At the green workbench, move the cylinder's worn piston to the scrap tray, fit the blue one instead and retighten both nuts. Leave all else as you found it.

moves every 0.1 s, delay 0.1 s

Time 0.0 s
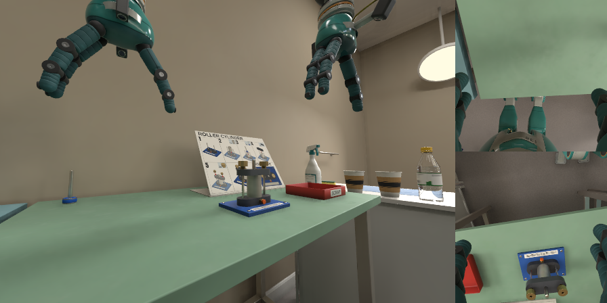C495 R552469326501600499414500449126t500425646i512574647m488574647e611432286 L459473313501600501586499551126t500575645i512426647m488426647e412428255 E469496

hold
R500496499e503505507 L500496500e498503503
R501488499e505507516 L501487499501500500500e497504506
R501480500501500500500e505504520 L501479499501500501500e498501507
R500477499e503499520 L500476499e501496506
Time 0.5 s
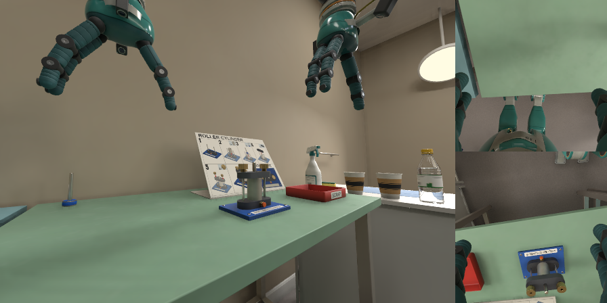C495 R553468325500600500414500449126t500425646i512574647m488574647e613438291 L459471312500600502586499551126t500575645i512426647m488426647e412433256 E469496

R500479500500500500500e501496518 L500479500e502494505
R499487501e500496515 L500488501e501497504
R499497502499500500500e499501511 L499499502499500499500e500506505
Re499503506 Le499508504
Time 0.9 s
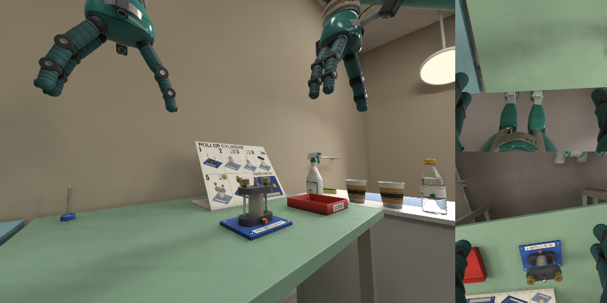C495 R553470324500600500414500449126t500425646i512574647m488574647e614445295 L460474311500600501586499551126t500575645i512426647m488426647e413439257 E469496

Re499502502
R500498499500500500500e499499500
hold
E500522
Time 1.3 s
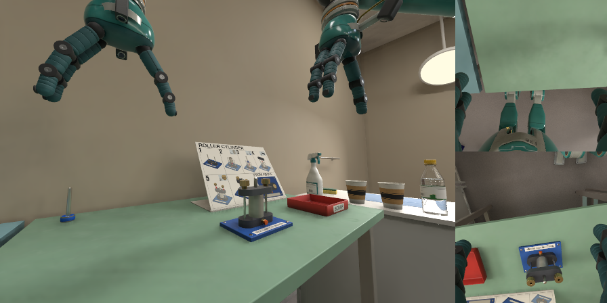C495 R553471325501600499414500449126t500425646i512574647m488574647e614445297 L460475312501600501586499551126t500575645i512426647m488426647e413442258 E469496

hold
hold
R500500500
hold
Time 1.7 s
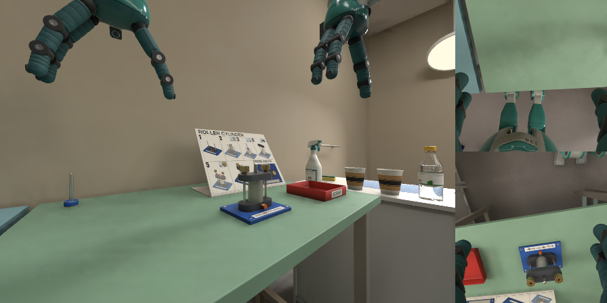C500 R553469324500600499414500449126t500425646i512574647m488574647e614444296 L460473311501600501586499551126t500575645i512426647m488426647e413440257 E469500

hold
E502501
E519508
E548519
E579531
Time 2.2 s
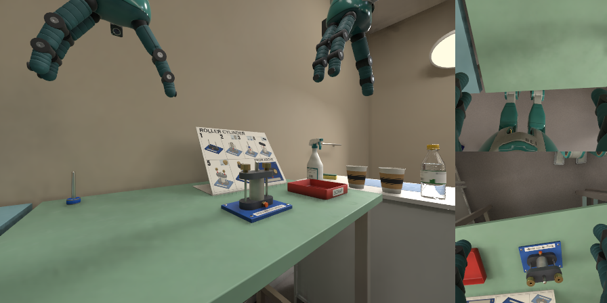C501 R557469322500600499412500453126t500425646i512574647m488574647e616443292 L463473312501600501588499547126t500575645i512426647m488426647e414439260 E472501

E599539
E601540
E582533
hold
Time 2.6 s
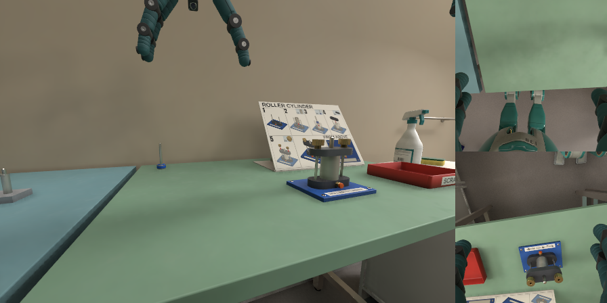C509 R585466296500600499401500486126t500425646i512574647m488574647e631440247 L494470319501600500599499514126t500575645i512426647m488426647e430436287 E492509

hold
hold
hold
hold
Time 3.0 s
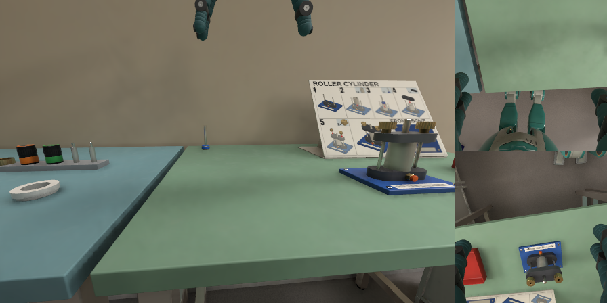C513 R596464280500600499400500502126t500425646i512574647m488574647e632439225 L509468319501600500600499498126t500575645i512426647m488426647e441435298 E501513

hold
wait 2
R500501501500502500500
R499503503500505501500e502505505
R497506506500508502500
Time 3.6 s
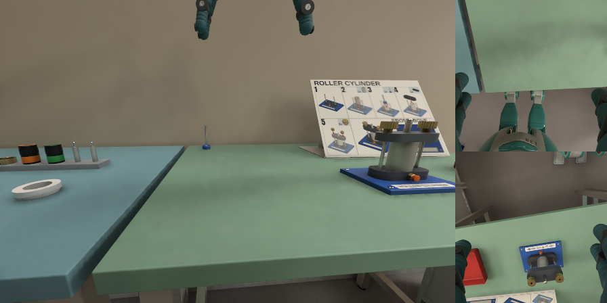C513 R596465281499600499400499506126t500425646i512574647m488574647e633439225 L509468319501600500600499497126t500575645i512426647m488426647e441435298 E501513

R494509510500512503500
R491511513499515504500e504515518
R487513515499518505500
R482512517499520504500e500513525
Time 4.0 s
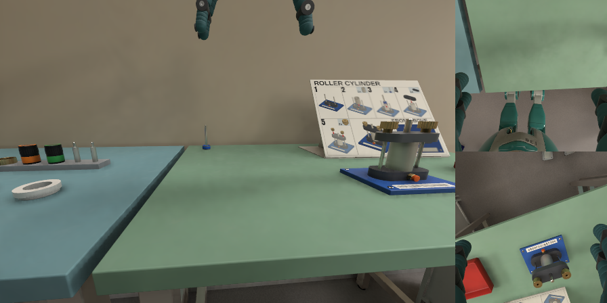C513 R591469286494600499404494528126t500425646i512574647m488574647e634445232 L509468319501600500600499497126t500575645i512426647m488426647e441435298 E501513

R478513518498520503500e497513532
R474511519497520502500e495512534
R471510518497521500500e491507535
R469508516498520499500e488501533
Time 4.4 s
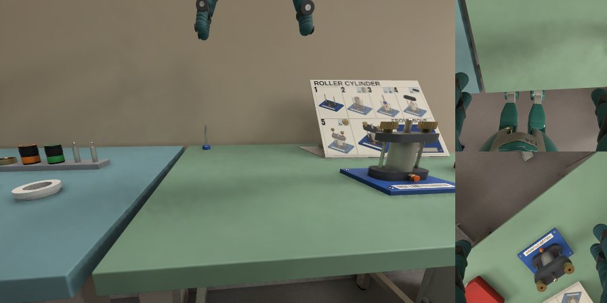C513 R582474293491600498415493552126t500425646i512574647m488574647e633449243 L510468319501600500600499497126t500575645i512426647m488426647e441435298 E501513

R468506514499519498500e486499532
R469504512500518497500e485496529
R472503510500516496500e484493526
R476501507501513496500e485492521
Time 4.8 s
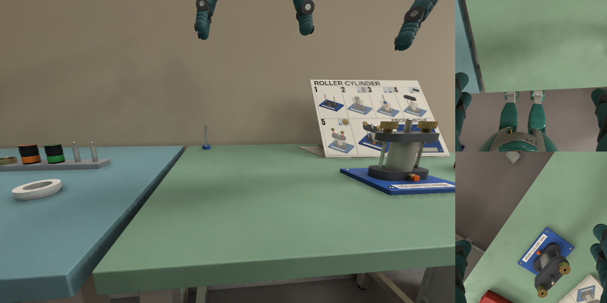C513 R569476299495600498433498574126t500425646i512574647m488574647e627449258 L509468319501600500600499497126t500575645i512426647m488426647e441435298 E501513

R481501505501510497500e488494516
R487501503501507498500e490494511
R492500502501504499500
R497501501500502499500
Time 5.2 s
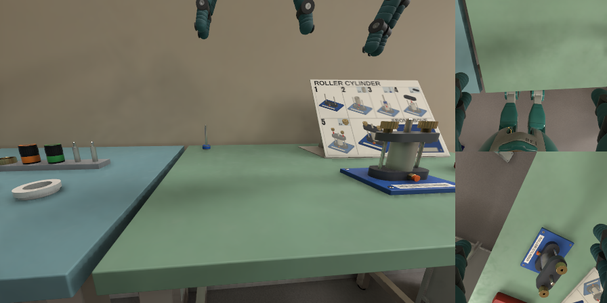C513 R562476301500600500443500582126t500425646i512574647m488574647e621446265 L510468319501600500600499497126t500575645i512426647m488426647e441435298 E501513

hold
hold
hold
R500500499500521501500t500507500i500493500m500493500e502490493 L493501497500521500500t500492500i500508500m500508500e490488494
R500500499500543501500t500512500i500488500m500488500 L485502494500542500500t500488500i500512500m500512500e480479490
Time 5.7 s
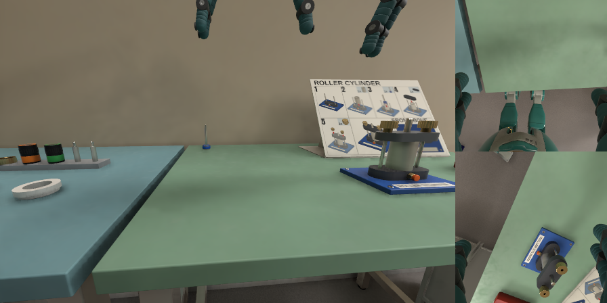C513 R561476301500600500447500585126t500425646i512573647m488573647e621444265 L509468318501600500600499494126t500575646i512426647m488426647e440433297 E501513

R500499499500551500500t500511500i500489500m500489500 L476502490500549500500t500489500i500511500m500511500e472487492
R500500500500551500500t500509499i500490499m500490499 L470504487499550500500t500491500i500511500m500511500e467504498
R500500501500551501500t500507500i500489500m500489500 L465505486499550500500t500493500i500511500m500511500e462503495
R500500500500551501500t500506500i500489500m500489500 L462505485500550501500t500494500i500511500m500511500e462503493
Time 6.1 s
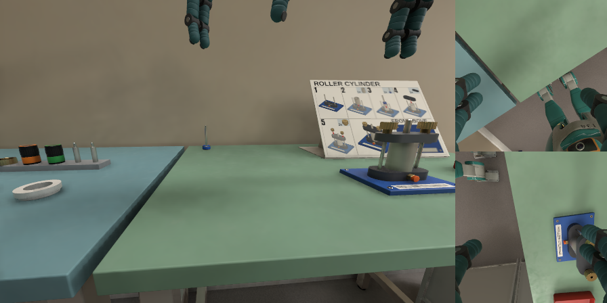C513 R561477301500600500520500598102t500439646i512558647m488558647e621442263 L498470314501600500570499428102t500561646i512442647m488442647e426431294 E501513

R500499499500551501500t500506500i500488500m500488500 L462505484500550501500t500494500i500511500m500511500e462508493
R500500500500551501500t500507500i500489500m500489500 L463507484499550500500t500494500i500511500m500511500e464512493
R500500501500551500500t500507500i500489500m500489500 L465508486499550500500t500493500i500511500m500511500e466505488
R500500500499548500500t500508500i500488500m500488500 L468510487499550501500t500492500i500511500m500511500e469508489
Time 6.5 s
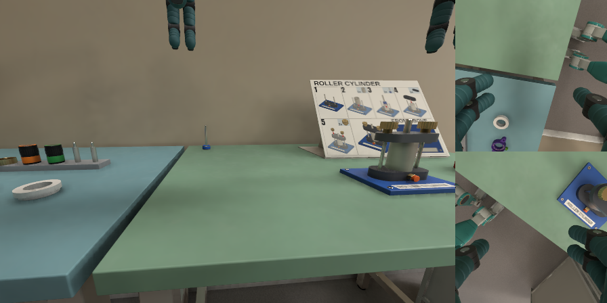C513 R561477301499600500582500557080t500447646i512544647m488544647e621440262 L482472307501600501502501400081t500553646i512455647m488455647e409434290 E501513

R500499499500530501500t500509500i500488500m500488500 L476509490499550501500t500491500i500512500m500512500e477512494
R500501500500511500500t500509500i500488500m500488500 L485510494499547501500t500491500i500512500m500512500e485515499
Rt500509500i500488500m500488500 L494506498499529500500t500491500i500512500m500512500
Rt500511500i500494500m500494500 L499503500499510500500t500490500i500506500m500506500
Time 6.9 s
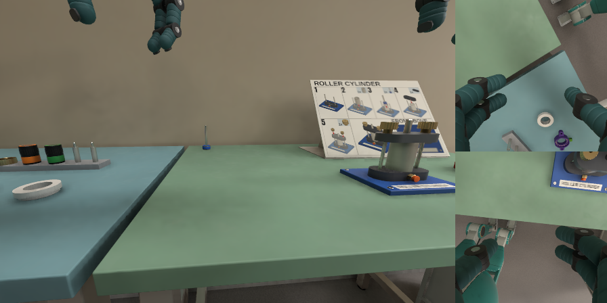C513 R561477301500600501597500524059t500456646i512532647m488532647e621439261 L473476304500600501442500419060t500544646i512467647m488467647e402438288 E501513

R500499500t500512500i500494500m500494500 L500500500t500489500i500506500m500506500
Rt500512500 Lt500488500i500504500m500504500
Rt500505499i500495499m500495499 Lt500497499i500502499m500502499
Rt500502500i500499500m500499500 L500500500500500500500t500487496i500512497m500512497 B501499499
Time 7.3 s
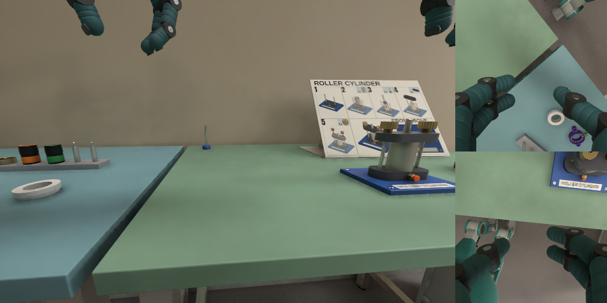C513 R561477301500600500597500524037t500470646i512524647m488524647e621439261 L473477303500600500435500424038t500531646i512476647m488476647e402439289 E501513

Rt500507498i500495499m500495499 Lt500494500i500501500m500501500 B504496496
Rt500519494i500487496m500487496 Lt500488497i500508498m500508498 B508490490
Rt500501500i500500499m500500499 Lt500501501i500496501m500496501 B513483484
Rt500497502i500505501m500505501 Li500496501m500496501 B518478478
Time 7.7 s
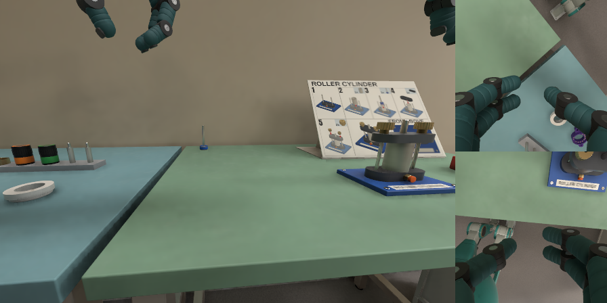C513 R561476301500600500597500524015t500483643i512515645m488515645e623439261 L473477303500600500435500424020t500520644i512483645m488483645e404439290 E501513

B522473473
B524469470
B526466467
B528465465
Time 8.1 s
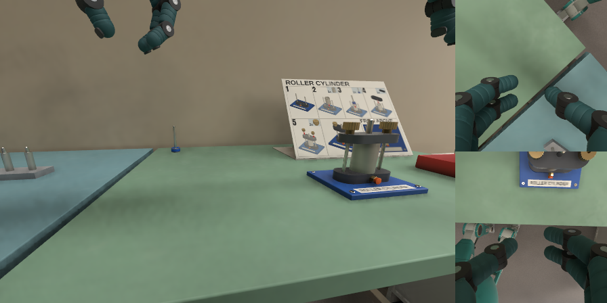C513 R561477301500600500597500524028t500476646i512522646m488522646e624439261 L473477303500600500435500424029t500524645i512478647m488478647e405439291 E501513

B529464464
B528464465
B527465466
B525468469
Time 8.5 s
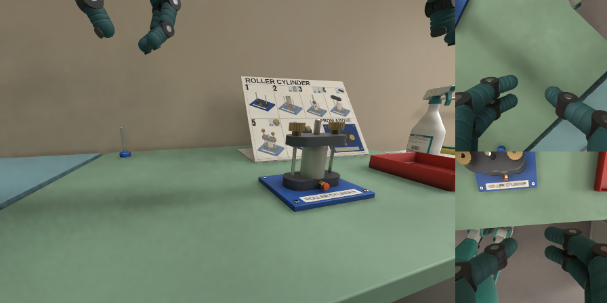C513 R561477301500600500597500524029t500476646i512522646m488522646e624439261 L473477303500600500435500424029t500524645i512478647m488478647e405439291 E501513

B523472472
B519476476
B515481481
B511487487
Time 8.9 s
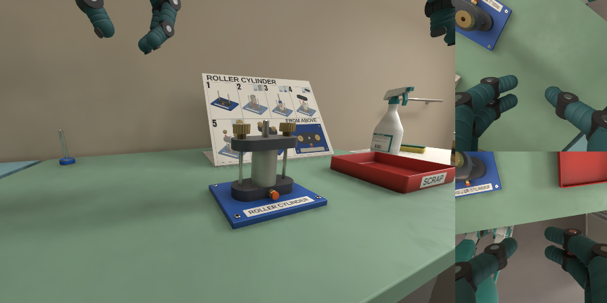C513 R561477301500600500597500524029t500476646i512522646m488522646e621439261 L473477303500600500435500424029t500524645i512478647m488478647e402439288 E501513

B506493492
R498499499500500500500
hold
hold
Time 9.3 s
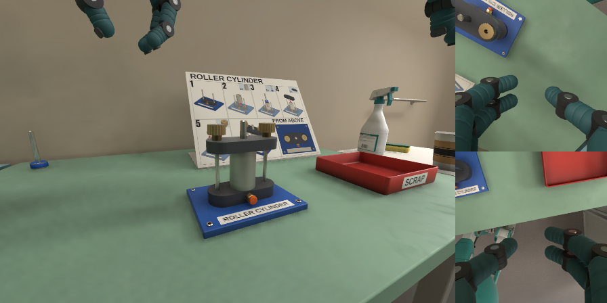C513 R561477301499600500597500524029t500476646i512522646m488522646e621439261 L473477303500600500435500424029t500524645i512478647m488478647e402439288 E501513

hold
hold
L510504502500506500500
L520508503500512500500
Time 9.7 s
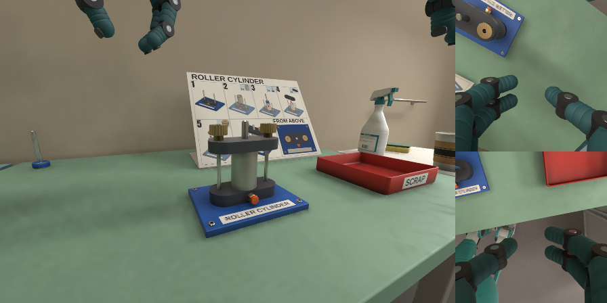C513 R561477301500600500597500524029t500476646i512522646m488522646e621439261 L473477304500600500434500425029t500524645i512478647m488478647e403439289 E501513

L531514505500515500500
L538520506500515500500
L539526506500514500500
L535529505500514500500e529513514
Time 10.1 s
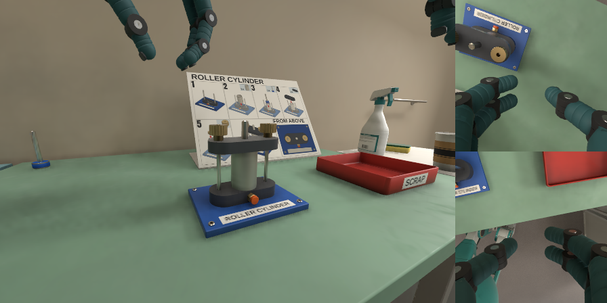C513 R561477301500600500597500524029t500476646i512522646m488522646e621439261 L485482305500600500421500439029t500524645i512478647m488478647e413443295 E501513

L523528503500514499500e519512509
L511523501501513499500
L504513500501508499500
L501505500500503500500
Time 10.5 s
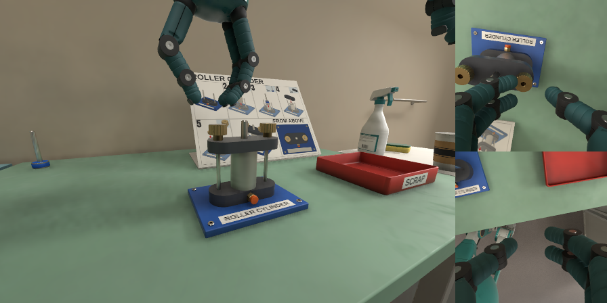C513 R561476301499600500597500524029t500476646i512522646m488522646e621439261 L496494307500600500410500456029t500524645i512478647m488478647e422448300 E501513

hold
hold
L502504505
L504508509
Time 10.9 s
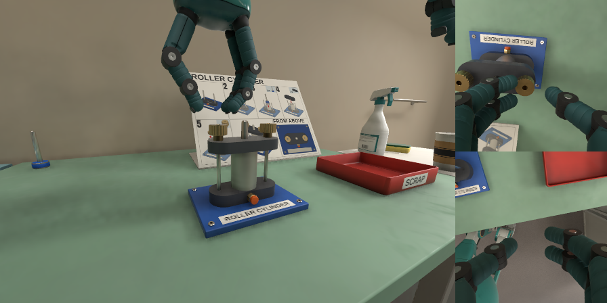C513 R561477301500600500597500524029t500476646i512522646m488522646e621439261 L496495307500600500409500459029t500524645i512478647m488478647e422449300 E501513

L503512507
L501514502
L500512499
L500508500
